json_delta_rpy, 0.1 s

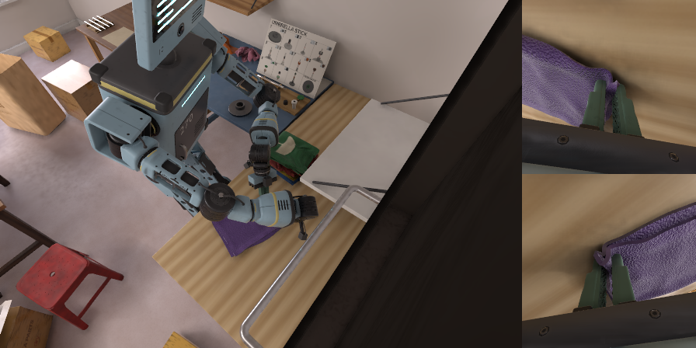R 503 -156 798, -44 7 -90, -59 -77 23, 8. L 401 -76 798, 19 -40 -90, 59 78 -22, 10. Base. Camera 642 -659 1854, -23 54 -81, 94 34 -4

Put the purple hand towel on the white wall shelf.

{"right": {"grip": 0.06}, "left": {"grip": 0.05}}
